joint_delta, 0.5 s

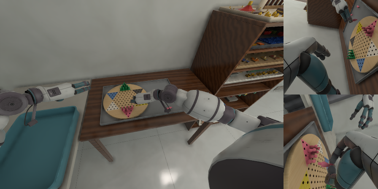R joints 28 56 -23 122 62 -32 -56, 634 -221 122, 68 5 -73, 17 96 23, 0, tips 24 43 133, 28 70 136, 9 55 79. L joints 63 52 -42 115 80 -40 -67, 730 113 266, 72 -23 -66, 12 97 -22, 119, tips 21 14 152, 30 -130 154, 6 -130 154. Torso joints 481. Base. Camera 187 -35 684, 62 -30 -72, -44 -90 0

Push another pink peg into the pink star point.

R579518350469695611022501t501509496i502491495m500499500 L498500500499502501497500t500500500i500500500m500500500 T501 B500500500
